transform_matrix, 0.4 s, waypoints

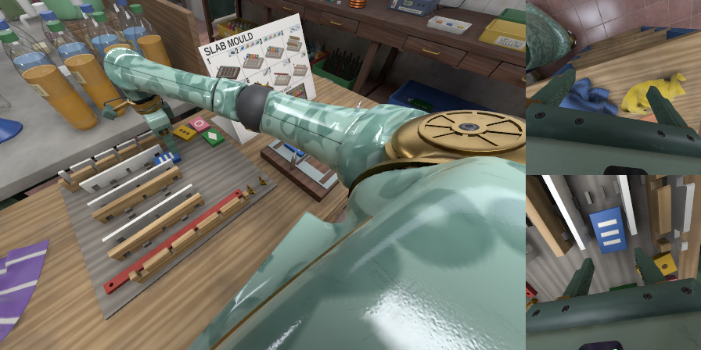R 628 -179 896, -1 -1 -100, 98 -17 -1, 63. L 205 578 1012, 1 0 -100, 58 82 1, 110. Base. Head -48 54. Camera 136 -54 1311, 39 -44 -81, -74 -67 0
right matrix: 0.174 0.985 -0.015 0.628 0.985 -0.174 -0.007 -0.179 -0.009 -0.013 -1.000 0.896; gripper: 0.063
left matrix: -0.818 0.575 0.011 0.205 0.575 0.818 -0.001 0.578 -0.010 0.005 -1.000 1.012; gripper: 0.110
base: 0.000 0.000 0.000
head: -0.837 0.943

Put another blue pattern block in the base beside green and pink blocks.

right matrix: 0.177 0.984 -0.015 0.627 0.984 -0.177 -0.007 -0.179 -0.009 -0.013 -1.000 0.848
left matrix: -0.818 0.575 0.011 0.205 0.575 0.818 -0.001 0.578 -0.009 0.005 -1.000 1.012
